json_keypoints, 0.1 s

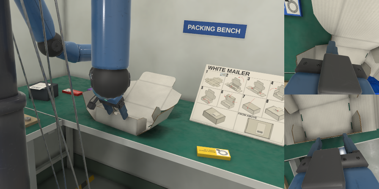R 380 -17 81, 51 0 -86, -1 -100 0, 72. L 573 117 96, 22 -1 -97, -2 -100 0, 0. Base. Camera -429 -645 502, 81 51 -31, 55 -83 6
{"right": {"points": [318.9, -16.5, 184.2, 380.7, 29.2, 81.3, 380.0, -62.3, 80.9]}, "left": {"points": [546.1, 117.5, 213.2, 572.8, 106.7, 96.2, 573.1, 126.7, 96.2]}, "base": [0.0, 0.0, 0.000]}

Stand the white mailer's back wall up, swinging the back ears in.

{"right": {"points": [320.8, -16.7, 179.2, 380.9, 29.6, 75.5, 380.3, -62.4, 74.9]}, "left": {"points": [519.3, 116.5, 207.6, 543.1, 105.7, 90.0, 543.5, 126.6, 90.0]}, "base": [-0.1, 0.0, 0.000]}
